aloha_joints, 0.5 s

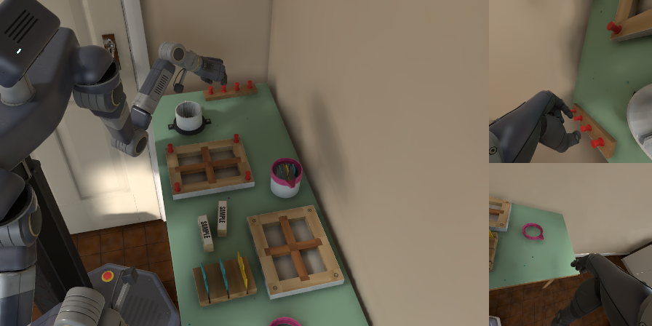R joints 73 45 -47 119 48 -108 21, 406 -335 183, -8 16 -98, 97 -20 -11, 96, tips 15 -12 123, 21 106 124, 4 106 125, -13 107 122, -28 104 102. L joints 90 25 -16 100 31 -80 -74, 267 654 109, -3 57 -82, -100 -6 0, 15, tips 15 -25 124, 15 -68 126, 6 -43 74, -10 -40 66, -22 -39 59. Torso joints 584. Base. Camera 642 -655 1163, -14 66 -73, 98 22 2
[1.570, 0.436, -0.287, 1.747, 0.541, -1.392, -1.285, 0.16, 0.015, -0.025, 0.124, 0.015, -0.068, 0.126, 0.006, -0.043, 0.074, -0.010, -0.040, 0.066, -0.022, -0.039, 0.059, 1.268, 0.781, -0.825, 2.070, 0.833, -1.884, 0.374, 1.00, 0.015, -0.012, 0.123, 0.021, 0.106, 0.124, 0.004, 0.106, 0.125, -0.013, 0.107, 0.122, -0.028, 0.104, 0.102, 0.584, 0.000, 0.000, 0.000]

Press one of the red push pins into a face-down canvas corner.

[1.595, 0.438, -0.248, 1.581, 0.514, -1.247, -1.332, 0.16, 0.015, -0.025, 0.125, 0.015, -0.068, 0.126, 0.006, -0.044, 0.075, -0.010, -0.041, 0.067, -0.021, -0.040, 0.060, 1.268, 0.781, -0.825, 2.069, 0.833, -1.884, 0.374, 1.00, 0.015, -0.012, 0.123, 0.021, 0.106, 0.124, 0.004, 0.106, 0.125, -0.013, 0.107, 0.122, -0.028, 0.104, 0.102, 0.584, 0.000, 0.000, 0.000]
